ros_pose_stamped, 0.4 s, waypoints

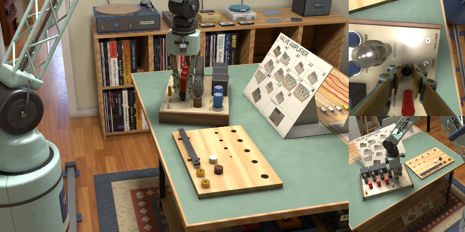R 622 322 93, 0 0 -100, -92 39 0, 24. Camera 233 -1270 809, 19 87 -45, 98 -22 0
pose: {position: {x: 0.6221, y: 0.3219, z: 0.0927}, orientation: {x: 0.552, y: -0.834, z: 0.001, w: 0.001}}
gripper: {position: 0.0236}

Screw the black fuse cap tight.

pose: {position: {x: 0.6221, y: 0.3216, z: 0.0927}, orientation: {x: 0.552, y: -0.834, z: 0.000, w: 0.001}}
gripper: {position: 0.0385}
